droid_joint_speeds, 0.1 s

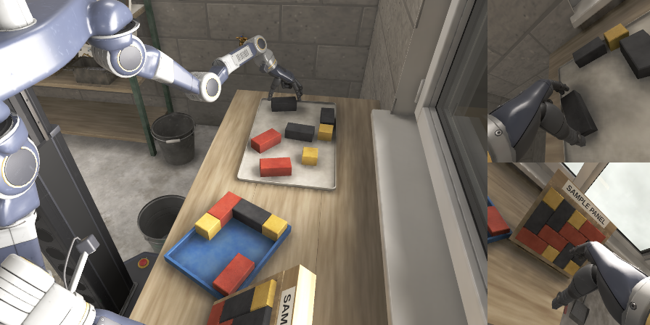R joints 91 18 -47 129 38 -105 -19, 340 -356 176, 0 0 -100, 100 0 0, 96, tips 15 -12 123, 21 106 124, 4 106 125, -13 107 122, -28 104 102. L joints 57 54 16 37 19 -70 -59, 442 689 54, 0 -1 -100, -98 -22 0, 96, tips 15 12 123, 24 -106 124, 6 -106 125, -10 -40 66, -21 -39 59. Torso joints 562. Base. Camera 572 -522 775, -19 73 -66, 98 21 -4

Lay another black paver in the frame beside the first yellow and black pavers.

[0.00, 0.00, 0.00, 0.00, 0.00, 0.00, 0.00, 0.00, 0.000, 0.000, 0.000, 0.000, 0.000, 0.000, 0.000, 0.000, 0.000, 0.000, 0.000, 0.000, 0.000, 0.000, 0.000, 0.00, -0.06, 0.01, -0.02, 0.02, 0.06, -0.05, 0.00, 0.000, 0.000, 0.000, 0.000, 0.000, 0.000, 0.000, 0.000, 0.000, 0.000, 0.000, 0.000, 0.000, 0.000, 0.000, 0.000, 0.000, 0.000, 0.00]
